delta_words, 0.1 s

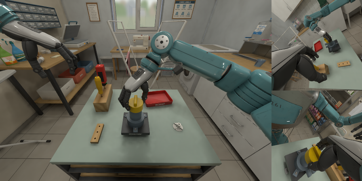R -1 258 279, 0 100 0, -88 0 -47, 51, tips 15 13 124, 24 80 125, 5 79 125. L -253 131 294, 0 100 -1, -91 0 -42, 64, tips 15 -7 125, 24 -86 126, 6 -86 125. Base. Head 0 35. Camera 1283, 0 58 82, 100 0 0

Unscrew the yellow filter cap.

R up 1 near 3 ccw 28 close 15t505540488i498480497m500479494 L up 1 near 1 open 1t500499500i500500500m500500500 B500500500
